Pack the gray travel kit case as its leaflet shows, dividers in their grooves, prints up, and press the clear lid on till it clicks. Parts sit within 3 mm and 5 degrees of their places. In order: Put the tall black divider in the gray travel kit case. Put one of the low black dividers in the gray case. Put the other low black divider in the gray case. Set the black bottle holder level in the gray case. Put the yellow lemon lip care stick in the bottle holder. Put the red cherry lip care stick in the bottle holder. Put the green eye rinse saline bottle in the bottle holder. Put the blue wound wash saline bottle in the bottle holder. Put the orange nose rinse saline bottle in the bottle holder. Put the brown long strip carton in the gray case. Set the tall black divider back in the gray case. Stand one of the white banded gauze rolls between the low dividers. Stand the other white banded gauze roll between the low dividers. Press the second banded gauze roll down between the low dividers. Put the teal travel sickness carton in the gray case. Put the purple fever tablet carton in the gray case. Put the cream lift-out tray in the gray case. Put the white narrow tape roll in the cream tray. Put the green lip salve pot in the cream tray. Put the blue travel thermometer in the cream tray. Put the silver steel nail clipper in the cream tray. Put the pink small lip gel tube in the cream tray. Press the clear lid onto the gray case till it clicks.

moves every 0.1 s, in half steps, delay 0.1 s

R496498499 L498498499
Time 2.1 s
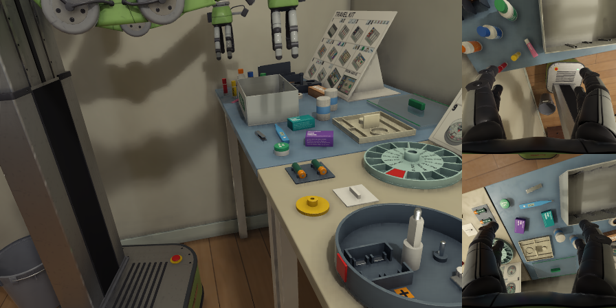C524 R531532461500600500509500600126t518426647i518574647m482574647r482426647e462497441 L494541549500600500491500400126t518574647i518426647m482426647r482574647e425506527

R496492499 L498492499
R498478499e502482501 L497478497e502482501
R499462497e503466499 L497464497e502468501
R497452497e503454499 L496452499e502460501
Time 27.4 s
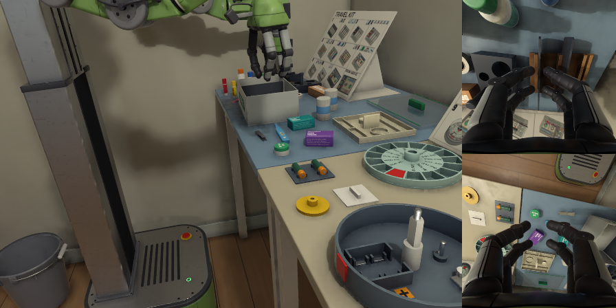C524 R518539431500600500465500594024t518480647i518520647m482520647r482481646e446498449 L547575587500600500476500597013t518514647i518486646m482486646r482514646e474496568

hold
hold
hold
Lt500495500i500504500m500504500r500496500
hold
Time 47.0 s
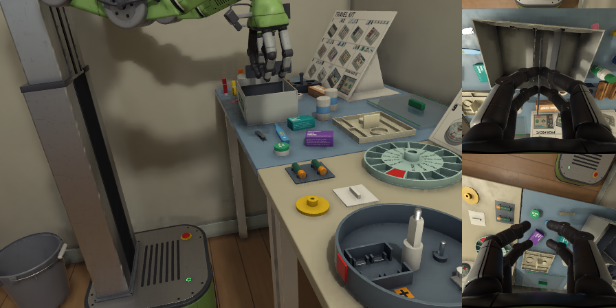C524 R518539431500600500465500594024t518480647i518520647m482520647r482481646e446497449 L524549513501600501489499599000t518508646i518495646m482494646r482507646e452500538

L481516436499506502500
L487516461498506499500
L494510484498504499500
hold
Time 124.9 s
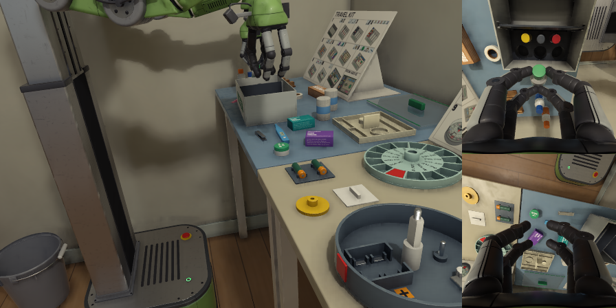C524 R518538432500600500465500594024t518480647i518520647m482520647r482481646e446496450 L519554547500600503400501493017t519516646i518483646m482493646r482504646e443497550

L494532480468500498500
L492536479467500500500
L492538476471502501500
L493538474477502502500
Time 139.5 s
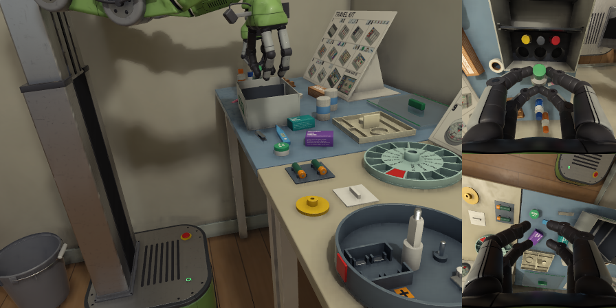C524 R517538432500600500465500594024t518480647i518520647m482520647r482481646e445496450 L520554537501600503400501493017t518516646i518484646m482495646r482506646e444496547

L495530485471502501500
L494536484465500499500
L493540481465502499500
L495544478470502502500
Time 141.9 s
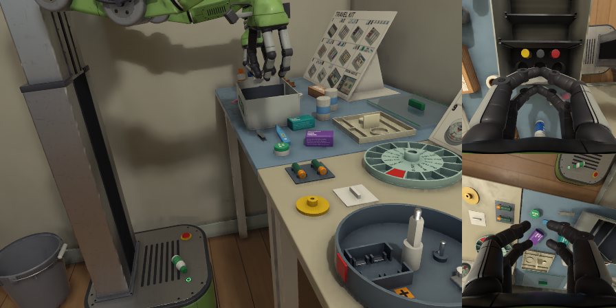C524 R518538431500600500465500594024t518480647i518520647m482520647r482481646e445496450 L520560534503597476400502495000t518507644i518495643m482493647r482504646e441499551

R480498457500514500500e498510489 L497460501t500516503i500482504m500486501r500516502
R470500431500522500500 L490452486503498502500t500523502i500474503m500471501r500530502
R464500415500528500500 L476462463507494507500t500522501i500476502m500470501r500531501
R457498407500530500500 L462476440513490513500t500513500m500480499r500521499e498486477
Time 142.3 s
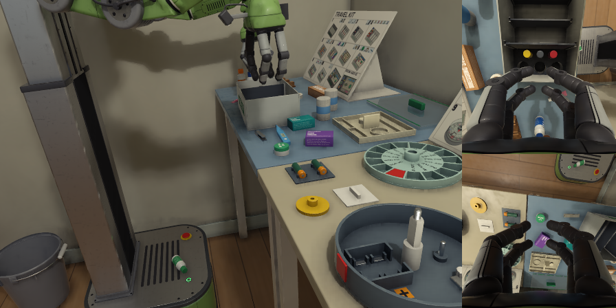C524 R515539423500600501474499596024t518480647i518520647m482520647r482481646e444497448 L519554533502597477400501494028t518523647i518479647m482481647r482518647e440497551

R452500408500532500500e496498488 L450492423517488518500r500509499e500500469
R446500414497532501500e490500482 L439502416519486519500m500498500r500502500e497500467
R442500416497532501500 L432508417520486517500e493494467
R437498420498530499500 L427516425521486516500m500501500r500499500e490500467
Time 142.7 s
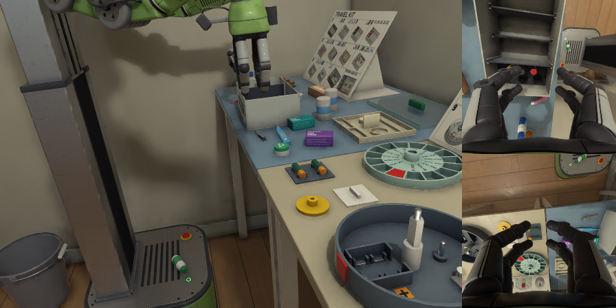C524 R505539403500600501497499600024t518480647i518520647m482520647r482481646e442497443 L509551518493599488402491485056t518536647i518464647m482462647r482538646e439496545

R431498425500530500500 L424524433522486514500e492504469
R426498429499530502500 L423538439521486511500r500499500
R424498433499532502500 L426550446520488510500
R424500440499530502500 L427562454518490509500m500501500r500499500
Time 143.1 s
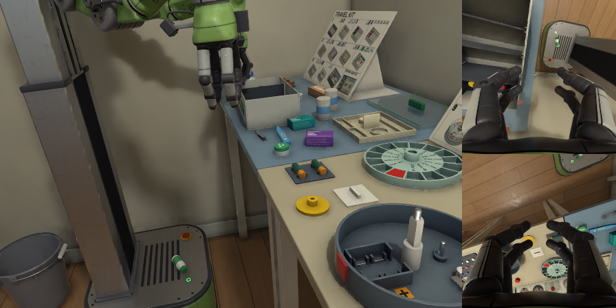C524 R491538386501600501520499598024t518480647i518520647m482520647r482481646e439497440 L493557503484599504405486472057t518536647i518464647m482463647r482537647e436496538

R429500448499526502500 L430564458517490506500r500499500
R440500460497522501500 L428566461518488505500
R457498475497516501500 L425566464517488504500
R477498488499508502500 L421564468517490504500
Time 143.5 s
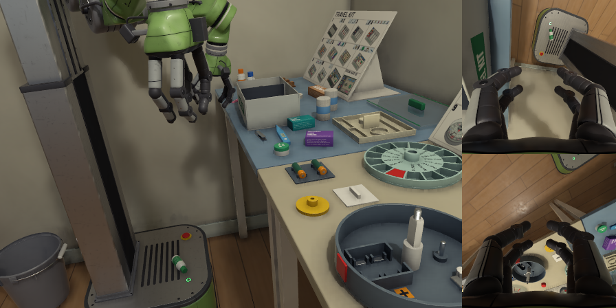C524 R476539374501600501539499592024t518480647i518520647m482520647r482481646e436497437 L477571493478596517409485462057t518536647i518464647m482464647r482537647e434498533

R490498496 L418562472518490502500
L415556474519490500500e485516471
Re501500498 L409548475519488500500e482516472
L408538477517488499500
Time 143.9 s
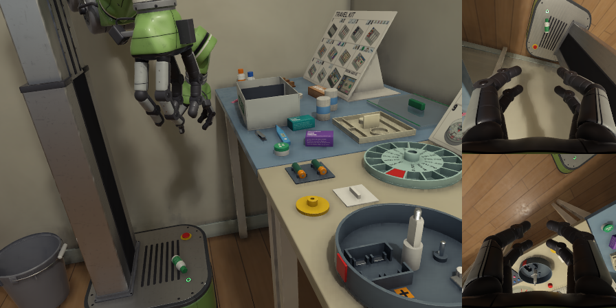C524 R473539372501600500543499590024t518480647i518520647m482520647r482481646e436497436 L460584487475592530412491454057t518536647i518464647m482464647r482536647e432501526

L412528482518488497500
L429520488515490498500
L453512492510494499500
L474506496
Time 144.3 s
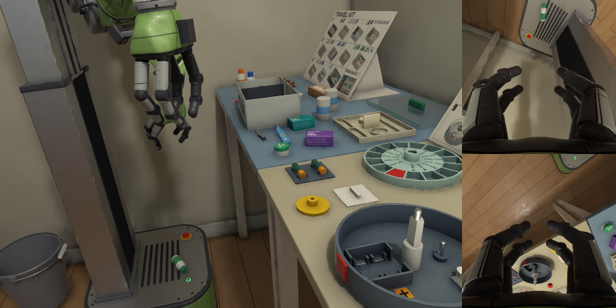C524 R473539372500600500543500591024t518480647i518520647m482520647r482481646e436497436 L442591482473588540416499446057t518536647i518464647m482464647r482536647e428502520

hold
hold
L499500502
hold
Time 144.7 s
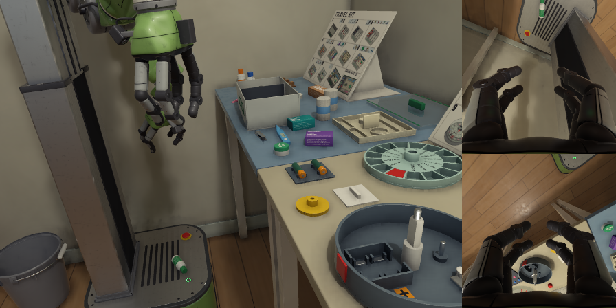C524 R473539372500600500542500591024t518480647i518520647m482520647r482481646e436497436 L439592482473587542417500445057t518536647i518464647m482464647r482536647e427502518

hold
R499502502 L499504502
R499508502e500510500 L499510502e501510498
R499516502e500518500 L499516502e501518498
R498522503e500524500 L499520502e501524498
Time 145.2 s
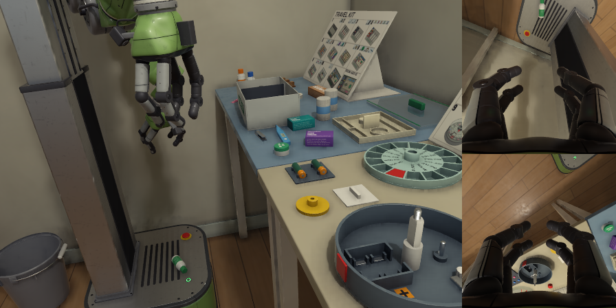C524 R473540372500600500543500591024t518480647i518520647m482520647r482481646e436498436 L439593482473587541417500445057t518536647i518464647m482464647r482536647e427503518

R498526503e500530500 L499528502e501530498
R497532501e501536498 L499534502e501534498
R497540501e501540498 L499540502e502538497
R499546502e500544500 L499546502e502542497
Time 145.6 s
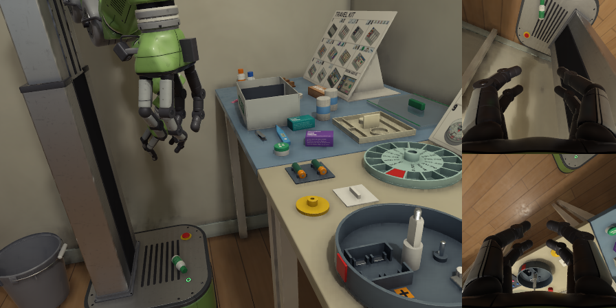C524 R473546372500600500542500591024t518480647i518520647m482520647r482481646e436505436 L439599482472587541417500445057t518536647i518464647m482464647r482536647e427510518

R499548502e500548500 L499548502e502546497
R499546502e500548500 L499546502e501548498
R499542502e500546500 L499544502e501546498
R499542502e500544500 L499544502e501544498
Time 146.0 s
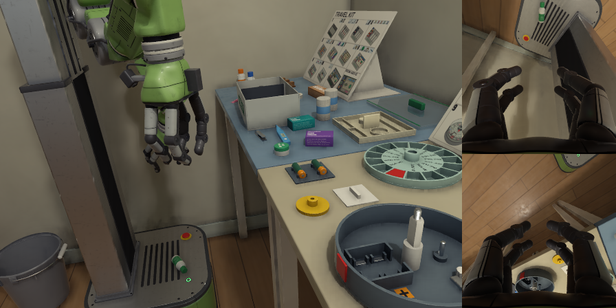C524 R473557372500600500543500591024t518480647i518520647m482520647r482481646e436515436 L439610482472587541417500445057t518536647i518464647m482464647r482536647e428519518

R499540502e500542500 L499542502e501544498
R499540502e500542500 L499542502e501544498
R499540502e500544500 L499542502e501542498
R499542502e500544500 L499542502e501542498
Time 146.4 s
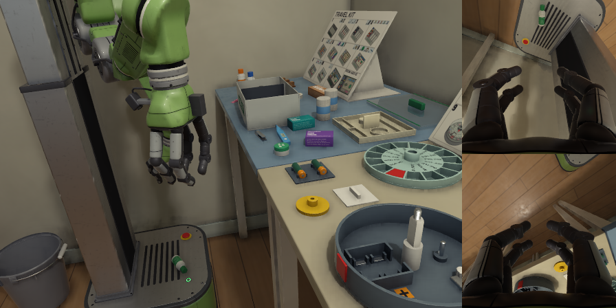C524 R473566372500600500542500591024t518480647i518520647m482520647r482481646e436524436 L439619482472587541417500445057t518536647i518464647m482464647r482536647e428529518

R499542502e500544500 L497542501e501544498
R499542502e500544500 L497544501e501546498
R497540501e500544500 L499542502e501544498
R497542501e500544500 L500542500e501544498
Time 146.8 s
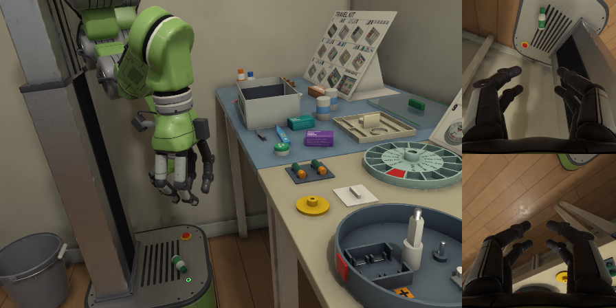C524 R473576372500600500542500591024t518480647i518520647m482520647r482481646e436534436 L439629482472587541417500445057t518536647i518464647m482464647r482536647e428538518

R499540502e500544500 L499540502e501544498
R499542502e500544500 L499542502e501544498
R499540502e500542500 L499542502e501542498
R498540503e500542500 L499540502e501542498
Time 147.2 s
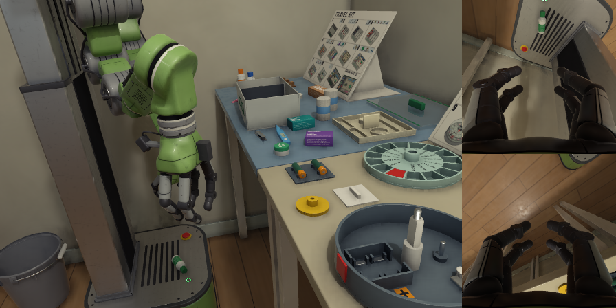C524 R473585372500600500542500591024t518480647i518520647m482520647r482481646e436543436 L439638482472587541417500445057t518536647i518464647m482464647r482536647e428548518

R499540502e500542500 L499542502e501542498
R499540502e501542498 L499542502e501542498
R499538502e501542498 L499540502e501542498
R499538502e500540500 L500538500e501542498
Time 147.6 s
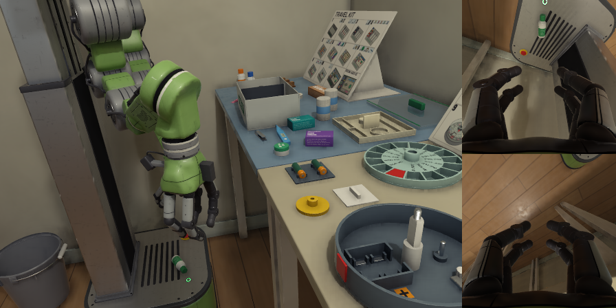C524 R473594372500600500543500591024t518480647i518520647m482520647r482481646e436552436 L439647482472587541417500445057t518536647i518464647m482464647r482536647e428557518

R497540501e500542500 L499542502e501542498
R497540501e500542500 L499540502e501542498
R499540502e500542500 L499542502e501542498
R499538502e500540500 L500538500e501540498
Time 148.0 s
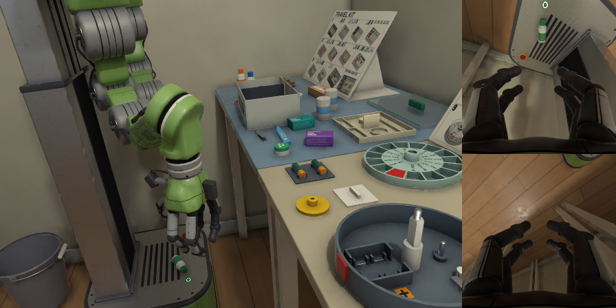C524 R473603372500600500542500591024t518480647i518520647m482520647r482481646e436561436 L439656482472587541417500445057t518536647i518464647m482464647r482536647e428566518

R499540502e500540500 L499540502e501540498
R499538502e501538498 L499538502e501540498
R499538502e500540500 L499538502e501540498
R499534502e501538498 L498536499e501538498
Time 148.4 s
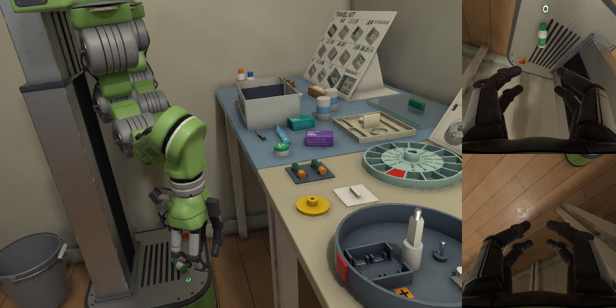C524 R473612372500600500542500591024t518480647i518520647m482520647r482481646e436570436 L439665482472587541417500445057t518536647i518464647m482464647r482536647e428575518

R499534502e501538498 L497536501e501538498
R499536502e501538498 L499536502e501538498
R499538502e500538500 L499538502e501538498
R499536502e500538500 L500538500e501538498
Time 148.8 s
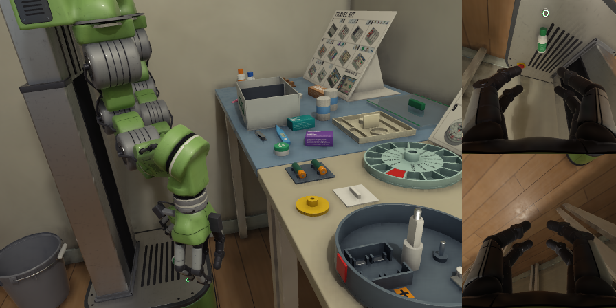C524 R473620372500600500543500591024t518480647i518520647m482520647r482481646e436578436 L439673482472587541417500445057t518536647i518464647m482464647r482536647e428583518

R499534502e501538498 L500536500e501538498
R498536499e501538498 L499536502e501538498
R498536499e501536498 L499536502e500538500
R499534502e500536500 L499536502e501538498
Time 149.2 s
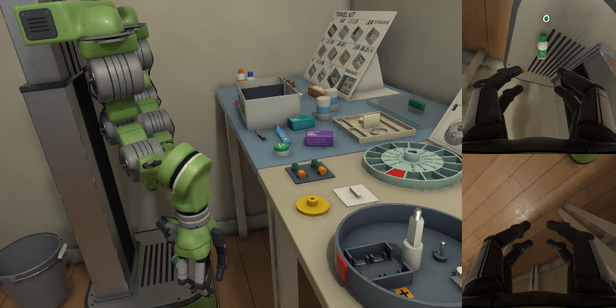C524 R473628372500600500542500591024t518480647i518520647m482520647r482481646e436586436 L439681482472587541417500445057t518536647i518464647m482464647r482536647e428591518

R499532502e500536500 L499534502e501536498
R499530502e500534500 L500530500e500534500
R499524502e499530497 L500524500e501532503
R499518502e499524497 L499518502e501526503
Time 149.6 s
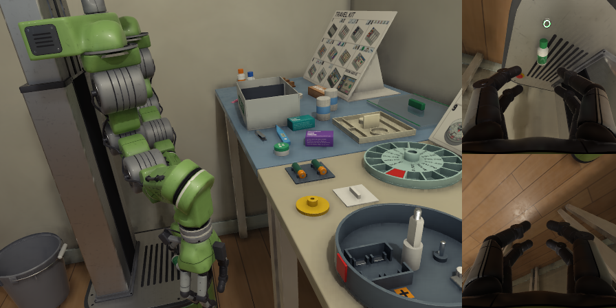C524 R473636372500600500543500591024t518480647i518520647m482520647r482481646e436594436 L439689482473587541417500445057t518536647i518464647m482464647r482536647e428599518

R499510502e499514497 L499512502e500514500
Re499506497 Le501506498
hold
hold
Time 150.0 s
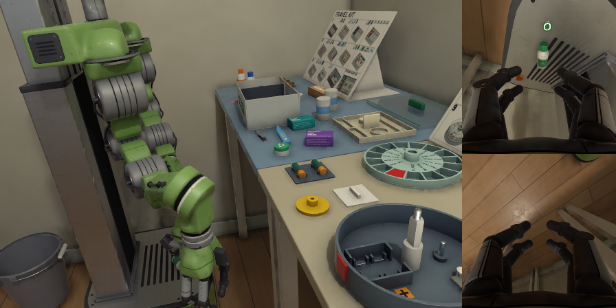C524 R473638372500600500543500591024t518480647i518520647m482520647r482481646e436597436 L439692482473587541417500445057t518536647i518464647m482464647r482536647e427602519

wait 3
L489518510e496516507
L478538519e488530516
L474546526
L475544524500502500500
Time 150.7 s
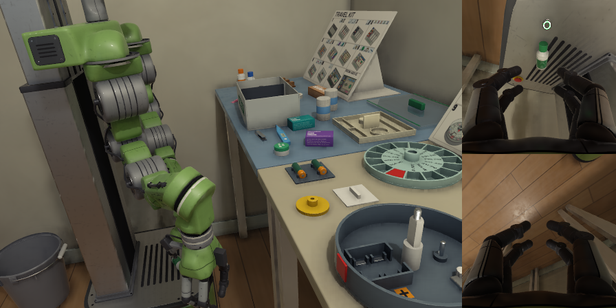C524 R473639372500600500543499591024t518480647i518520647m482520647r482481646e436598436 L436696484472587542416500445057t518536647i518464647m482464647r482536647e426606520

L475546524
L475546524
L479542522
L483538520500502500500
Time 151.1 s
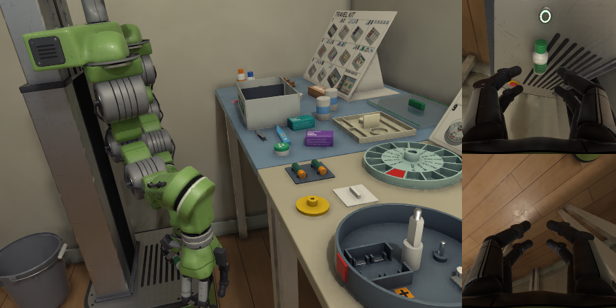C524 R473638372500600500542500591024t518480647i518520647m482520647r482481646e436598436 L431706489473586542416500446057t518536647i518464647m482464647r482536647e424610523

L489532514
L492526509
L494524506
L496524507
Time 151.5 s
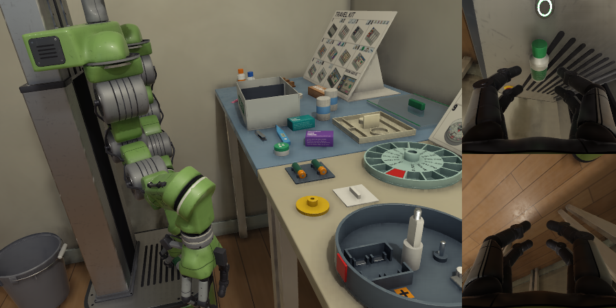C524 R473638372500600500542500591024t518480647i518520647m482520647r482481646e436598436 L428713492473586543415500447057t518536647i518464647m482464647r482536647e423613523

L497520508
L497516505
L498510503
L499506502
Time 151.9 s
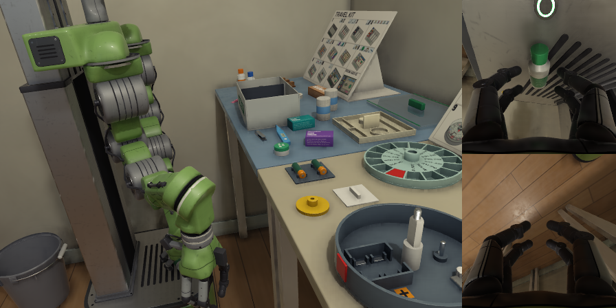C524 R473638372500600500542500591024t518480647i518520647m482520647r482481646e436598436 L428717494473586543415500447057t518536647i518464647m482464647r482536647e423615523

L500502500
hold
hold
hold
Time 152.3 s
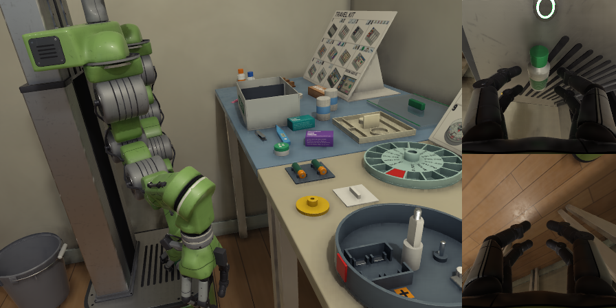C524 R473638372500600500542500591024t518480647i518520647m482520647r482481646e436598436 L428718494473586543415500447057t518536647i518464647m482464647r482536647e423615522

hold
hold
hold
hold
L500500500
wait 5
Lt500494500i500506500m500506500r500494500
Lt500489500i500512500m500511500r500489500
Lt500488500i500512500m500512500r500488500
Lt500487500i500513500m500512500r500488500
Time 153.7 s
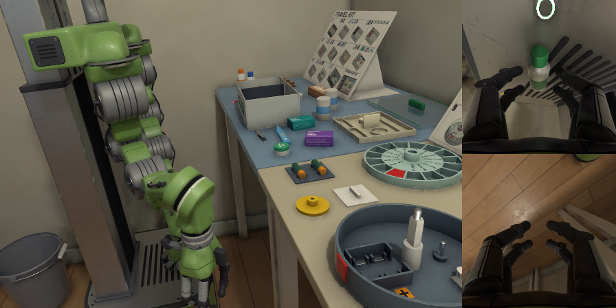C524 R473639372500600500542500591024t518480647i518520647m482520647r482481646e436598436 L428718493473586543415500447051t518533647i518466647m482466647r482534647e423615522

Lt500496499i500505499m500505499r500495499
Lt500490497i500515495m500515496r500486496
Lt500483493i500527489m500524490r500476490
Lt500477490i500532485m500529486r500471486
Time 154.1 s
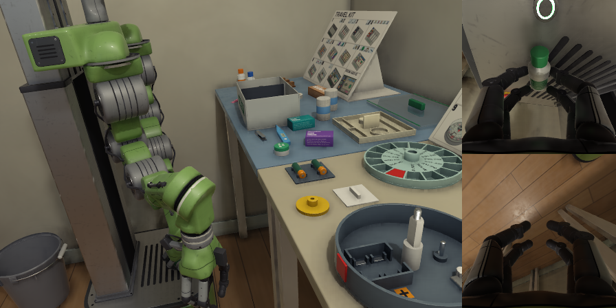C524 R473639372500600500542500591024t518480647i518520647m482520647r482481646e436598436 L428718493473586543415500447029t518522646i518477647m482480646r482520646e423615522

Lm500524488r500476488
Lm500523489r500477489
hold
hold
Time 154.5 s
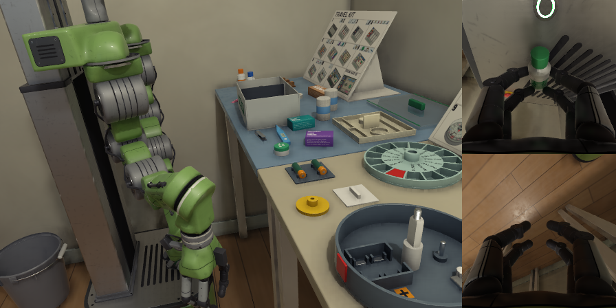C524 R473639372500600500542500591024t518480647i518520647m482520647r482481646e436598436 L428718494473586543415500447026t518521646i518479646m482485644r482514644e423615522

L500488500e495500516
L501470498e493496522
L506456494i500532485m500510496r500487494
L511448490t500482493i500526489r500493498
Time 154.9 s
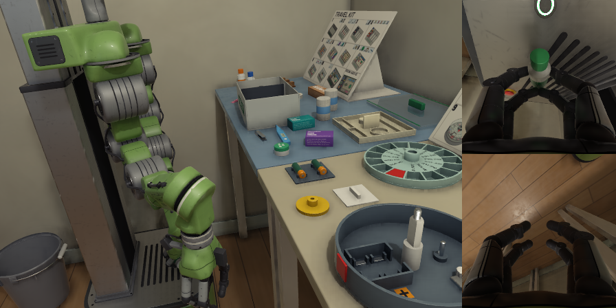C524 R473639372500600500543499591024t518480647i518520647m482520647r482481646e436598436 L428715493473586543415500447026t519521646i518479646m482494640r482505640e423615524

L516438486t500480491i500528487m500510495r500491496
L520430484t500478491i500531486m500513493r500489494
L521428482t500479491i500530486m500512494
L519432481
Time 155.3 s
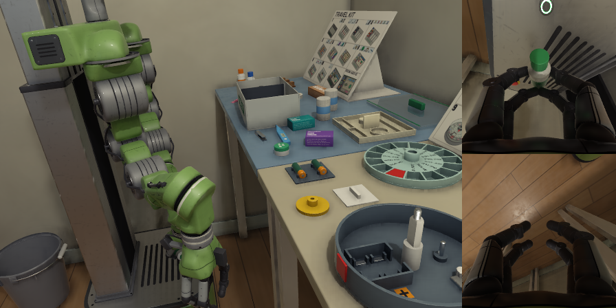C524 R473639372500600500543499591024t518480647i518520647m482520647r482481646e436598436 L431702490473587542415500447026t519521646i518479646m482494641r482505640e423609526

L516446486
L510464492
L504482498
hold
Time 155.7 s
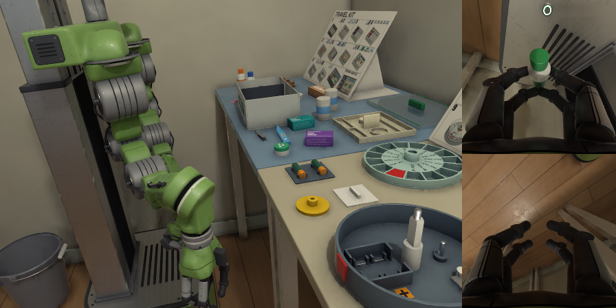C524 R473639372500600500542500591024t518480647i518520647m482520647r482481646e436598436 L435690487473587542415500447026t519521646i518479646m482494641r482505640e424604525

L500500500
hold
hold
hold
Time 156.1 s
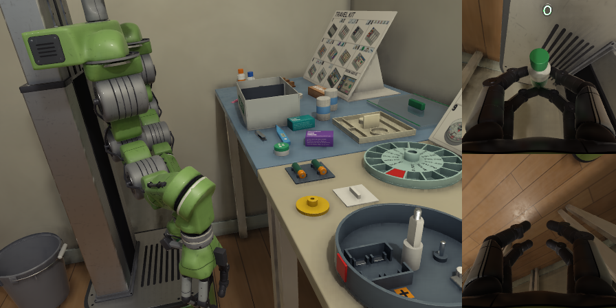C524 R473639372500600500542500591024t518480647i518520647m482520647r482481646e436598436 L435689487473586543415500447026t519521646i518479646m482494641r482505640e424603525

hold
L499498502
R500492500 L500492500
R500486500e500482500 L500486500e499490502
R497478501e499474502 L499480502e500482500
R499474502e499472502 L499474502e500474500
